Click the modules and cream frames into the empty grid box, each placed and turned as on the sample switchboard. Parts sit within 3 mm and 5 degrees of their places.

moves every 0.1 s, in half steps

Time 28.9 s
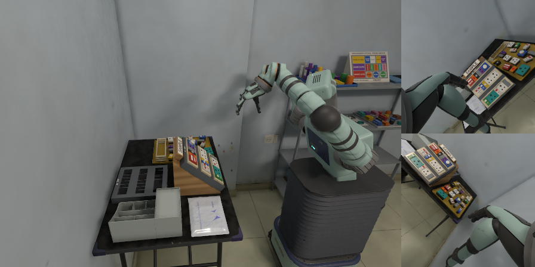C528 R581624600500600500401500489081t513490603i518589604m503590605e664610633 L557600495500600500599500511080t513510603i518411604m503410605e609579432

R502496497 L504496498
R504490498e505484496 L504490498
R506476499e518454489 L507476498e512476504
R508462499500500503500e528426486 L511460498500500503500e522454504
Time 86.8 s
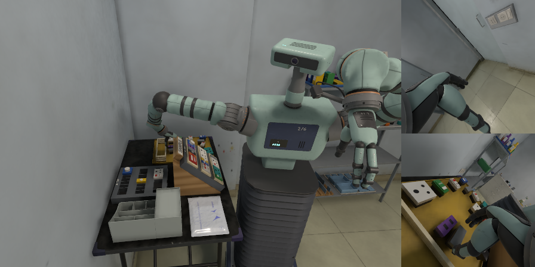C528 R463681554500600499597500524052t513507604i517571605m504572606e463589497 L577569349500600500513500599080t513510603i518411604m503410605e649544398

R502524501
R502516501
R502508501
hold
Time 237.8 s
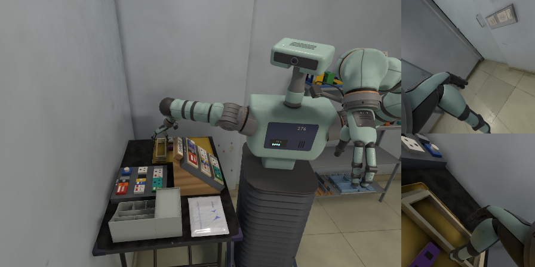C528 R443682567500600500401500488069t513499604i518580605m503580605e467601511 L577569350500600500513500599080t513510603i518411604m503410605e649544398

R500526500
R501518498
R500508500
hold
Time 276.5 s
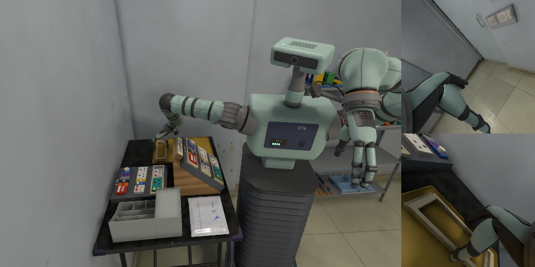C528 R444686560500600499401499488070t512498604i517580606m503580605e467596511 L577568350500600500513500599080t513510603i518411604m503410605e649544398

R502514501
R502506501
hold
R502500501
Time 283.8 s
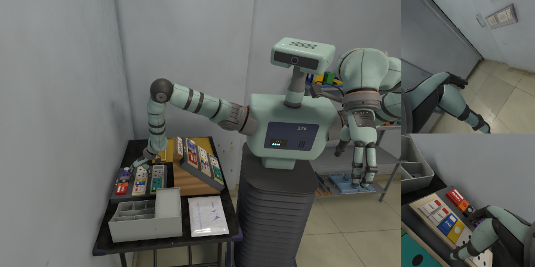C528 R431679480500600500401500489067t513499605i518579605m503579605e468566467 L577569350500600500513500599080t513510603i518411604m503410605e649544398

hold
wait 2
R502498501499500504500t500504500i500495500m500495500
R503500500
R503500500499500504500t500504500i500495500m500495500
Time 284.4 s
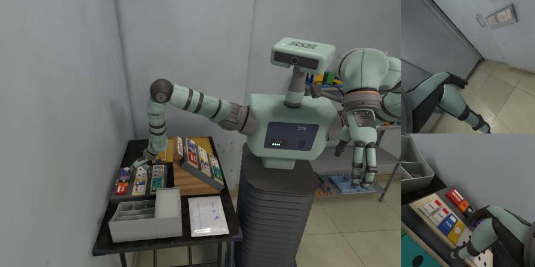C528 R431679480498600500401498489061t513502605i518576605m503576605e467567468 L577569350500600500513500599080t513510603i518411604m503410605e649544398

R502502501t500504500i500495500m500495500
R502504501t500504500m500496500
R502506501t500504500i500497500
R502508501t500504500i500497500
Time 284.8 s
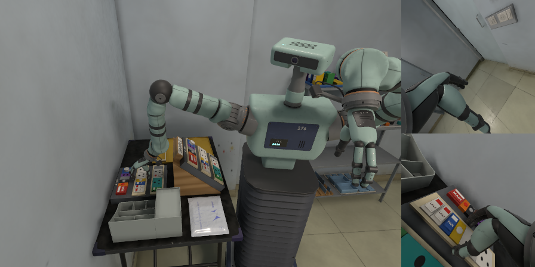C528 R431681480497600500401497489053t513506605i518571605m503571605e467568469 L577569350500600500513500599080t513510603i518411604m503410605e649544398

R502508501t500513500i500491500m500496500
R502508501t500507500i500495500m500498500
R502512501
R500518503
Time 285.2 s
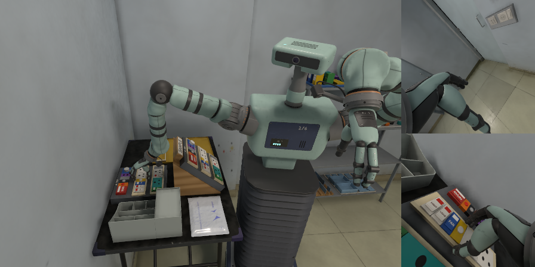C528 R431682480496600500401496489052t513506605i518570605m503571605e466569470 L578569350500600500513500599080t513510603i518411604m503410605e649544398

R500520503
hold
hold
R503502502t500509500i500493500m500496500
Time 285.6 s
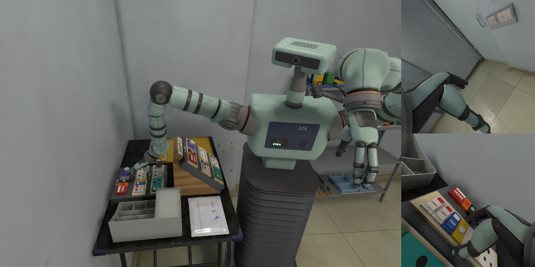C528 R431683480497600500401497489055t513505604i518572605m503572605e466570471 L578569349500600500513500599080t513510603i518411604m503410605e649544398

R503490502t501510500i500492500
R502484501t501511500m500495500
R503484502t500513500i500491500
R503488502t500508500i500497500m500498500
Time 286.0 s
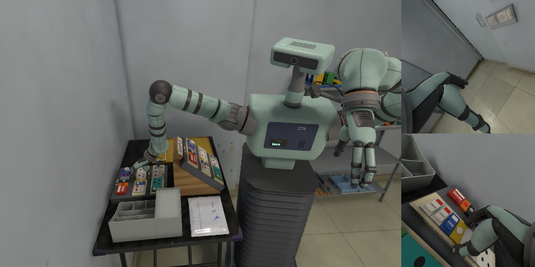C528 R431681480497600500401497489044t513511605i518566605m503569605e467568469 L577569350500600500513500599080t513510603i518411604m503410605e649544398

Rt500506500i500499500m500499500
Rt500494500i500506500m500502500
Rt500493500
Rt500492500
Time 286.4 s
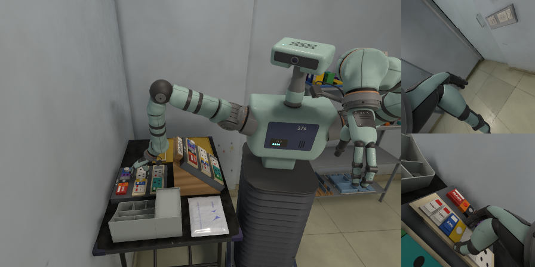C528 R431680480497600500401497489046t513510605i518568605m503569605e467568468 L577568350500600500513500599080t513510603i518411604m503410605e649544398

Rt500497500
Ri500501500m500501500
R502486501501500498500t500495500i500507500m500507500
R502474501501500496500t500491500i500510500m500510500
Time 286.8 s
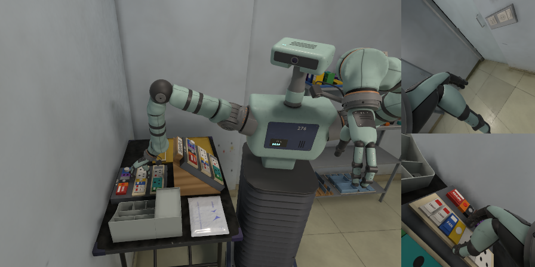C528 R431680480498600500401498489052t513506605i518572605m503571605e467567468 L577568350500600500513500599080t513510603i518411604m503410605e649544398

R502466501t500492500
R502462501
R501472516
R500488537
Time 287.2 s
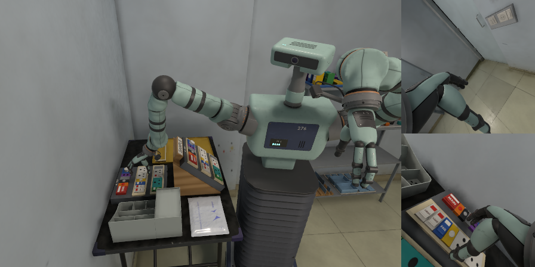C528 R431673481499600500401499489069t513499605i518580605m503580605e470562464 L577569349500600500513500599080t513510603i518411604m503410605e649544398

R496496562498500499500
R492498584
R493498602
R495498611
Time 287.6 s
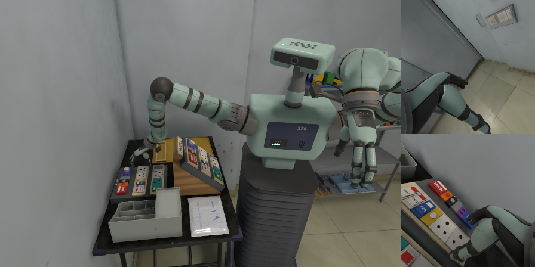C528 R429673498500600499401500489069t513498605i518580605m503580605e467567471 L577568350500600500513500599080t513510603i518411604m503410605e649544398

R497498615502500501500
R498496616
R500496614
R501498616
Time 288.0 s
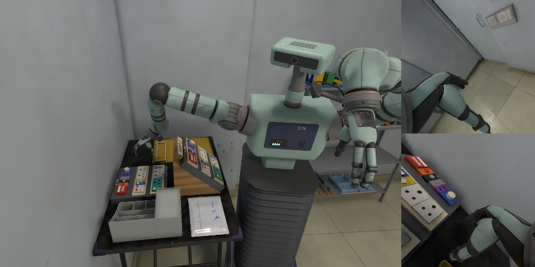C528 R428673523500600500401500489069t513498605i518580605m503580605e463575483 L577569350500600500513500599080t513510603i518411604m503410605e649544398

R506498616
R511498616
R520504607
R528512596
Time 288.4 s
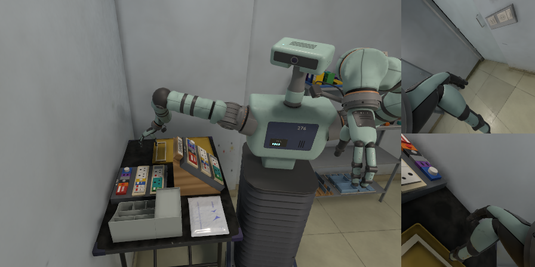C528 R430674548500600499401500489069t513498605i518580605m503580605e463586498 L577568350500600500513500599080t513510603i518411604m503410605e649544398

R535534571502498501500
R538560543
R527560520
R512544507
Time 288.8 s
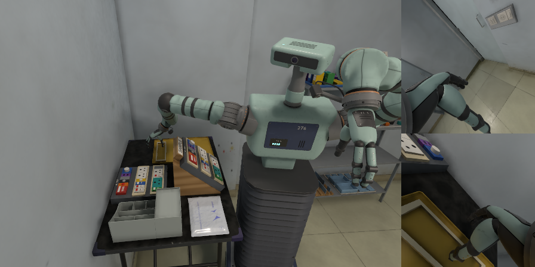C528 R437685559500600500401500488069t513498605i518580605m503580605e466595510 L577568350500600500513500599080t513510603i518411604m503410605e649544398

R503528500
R503518500
R509508502
R519502504
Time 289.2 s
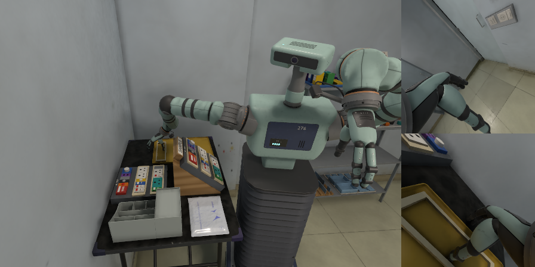C528 R438690559500600500401500488069t513498605i518580605m503580605e467598511 L577569349500600500513500599080t513510603i518411604m503410605e649544398

R526498505
R526496505
R519488502
R509478502
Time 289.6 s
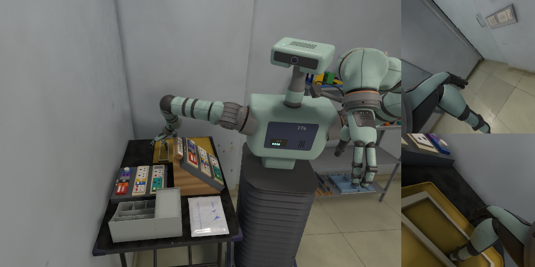C528 R442689559500600500401500488069t513498605i518580605m503580605e467597512 L577568350500600500513500599080t513510603i518411604m503410605e649544398

R516480502
R534488505
R534498505
R519508504
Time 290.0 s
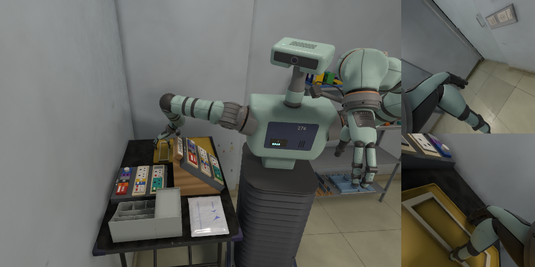C528 R447687560500600500401500488069t513498605i518580605m503580605e467596512 L577569350500600500513500599080t513510603i518411604m503410605e649544398

R508514503
R503514500
R500510500
R502502501
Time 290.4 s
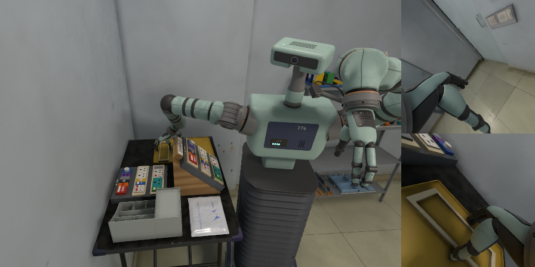C528 R448690560500600500401500488069t513498605i518580605m503580605e468598513 L577569350500600500513500599080t513510603i518411604m503410605e649544398

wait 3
Rm500500501
hold
hold
Rt500503500i500496500m500496500
Rt500504500i500494500m500495500
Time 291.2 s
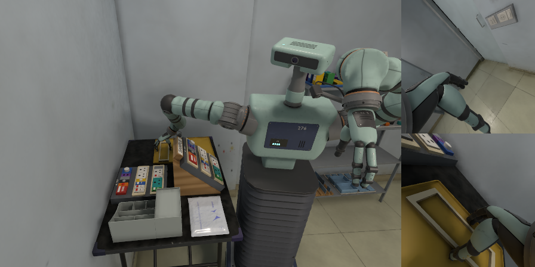C528 R448690560499600500401500488067t513500605i518578605m503580605e468598513 L577569350500600500513500599080t513510603i518411604m503410605e649544398

Rt500504500
Rt500504500i500494500m500495500
Rt500504500i500494500m500495500
Rt500504500m500495500
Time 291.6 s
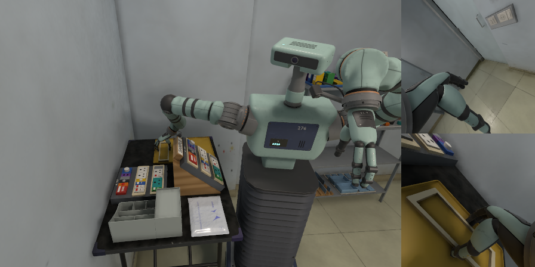C528 R448690560500600500401500488058t513503605i518572605m503575605e468598513 L577569350500600500513500599080t513510603i518411604m503410605e649544398

Rt500499500i500500501m500495500
Rm500495500
Rm500495500
Ri500502499m500500501
